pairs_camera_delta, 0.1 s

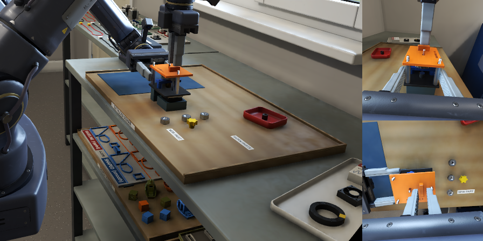R -14 -146 1039, -8 92 38, 48 37 -80, 16. L -48 -118 1112, 44 50 -75, -89 11 -45, 65. Camera 405, 8 -92 -39

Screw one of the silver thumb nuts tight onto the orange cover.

R: position x=+16 y=+2 z=-36 rotation rx=+1.9 ry=-18.8 rz=-7.8 | L: position x=+0 y=+1 z=+1 rotation rx=+0.2 ry=+0.0 rz=+0.1 grip=-10
